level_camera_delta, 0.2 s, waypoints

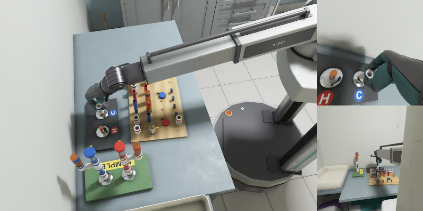R -270 901 590, 1 100 -3, -95 2 31, 17, tips 15 29 121, 25 60 122, 6 61 122, -8 29 64, -17 31 56. Base. Camera 1803, -1 84 55, 100 2 0

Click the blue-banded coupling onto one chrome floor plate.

R500511500500500499485t504534484i496483494m499483492r500500499l501500500 B500501500
